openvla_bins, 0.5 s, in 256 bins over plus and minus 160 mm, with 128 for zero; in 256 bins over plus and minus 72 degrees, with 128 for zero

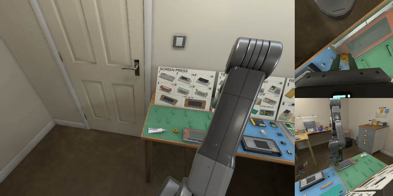R 424 223 800, 0 78 63, -74 -43 53, 25. Base. Camera 726, 0 -78 -63

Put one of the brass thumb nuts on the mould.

127 128 129 128 209 193 0 128 128 128
